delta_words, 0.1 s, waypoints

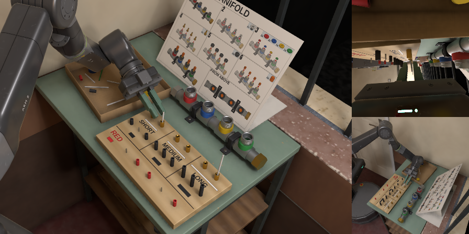R 2 789 782, 56 48 -68, 78 0 63, 15. Base. Camera 855, 5 72 70, 100 -7 0

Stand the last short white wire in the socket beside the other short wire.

R left 24 up 14 away 24 tipaway 9 tipleft 8 B500501499
